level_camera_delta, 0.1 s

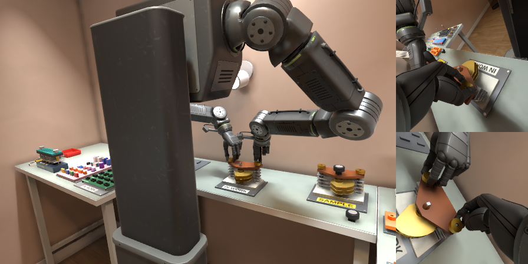R 216 328 907, 1 100 1, 19 -1 98, 0, tips 15 60 89, 21 47 105, 4 40 103, -9 36 47, -18 35 43. L 121 329 974, 2 100 -1, -50 2 87, 8, tips 29 -31 102, 20 -57 106, 4 -46 103, -9 -35 47, -18 -35 43. Base. Camera 425, -2 20 98, 100 8 0

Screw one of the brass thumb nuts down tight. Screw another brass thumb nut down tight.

R498496494499500500500t499497502i497484491m499490492r500499502l501499501 L496498494502492501492t498493498i499505499m500503499r500500500l500500500
